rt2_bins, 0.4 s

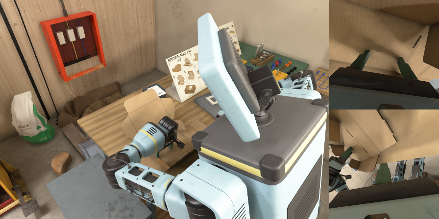R 317 -251 893, 3 72 -69, -44 -61 -66, 0. L 448 20 866, 17 0 -98, 3 100 0, 80. Base. Camera -103 518 1760, 57 -52 -64, -69 -73 -1

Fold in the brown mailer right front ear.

0 128 146 123 128 128 128 254 128 128 128 128 128 128 69 128 128 128
